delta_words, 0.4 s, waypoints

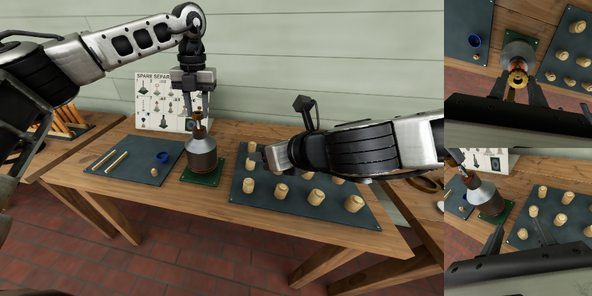R 108 252 289, -29 65 70, 92 0 38, 57. L -74 200 416, -1 100 -1, 99 1 -16, 37. Camera 444, 0 63 78, 100 0 0

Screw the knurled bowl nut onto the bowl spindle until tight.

R left 1 tipaway 1 L left 2 down 21 away 1 close 37
